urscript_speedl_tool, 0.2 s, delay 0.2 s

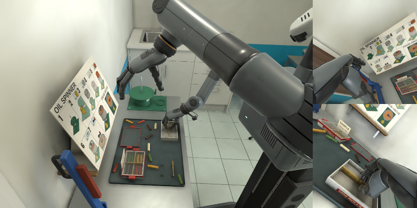R 104 825 894, -16 99 0, -99 -16 -1, 13, tips 16 32 123, 25 61 124, 6 61 125, -13 41 63. L -35 321 516, 0 100 0, 98 0 18, 96, tips 17 13 122, 29 -106 123, 6 -107 125, -18 -107 121. Camera 859, 2 59 81, 100 -3 0

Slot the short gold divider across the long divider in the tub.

speedl(in_tool([0.000, 0.005, -0.042, 0.00, 0.00, 0.00]), a=5) # right
rq_move(220) # right
set_thumb([0.000, 0.000, 0.000]) # right
set_index([0.000, 0.000, 0.000]) # right
set_middle([0.000, 0.000, 0.000]) # right
set_ring([0.000, 0.000, 0.000]) # right
speedl(in_tool([0.000, 0.000, 0.000, 0.00, 0.00, 0.00]), a=5) # left
rq_move(0) # left
set_thumb([0.000, 0.000, 0.000]) # left
set_index([0.000, 0.000, 0.000]) # left
set_middle([0.000, 0.000, 0.000]) # left
set_ring([0.000, 0.000, 0.000]) # left
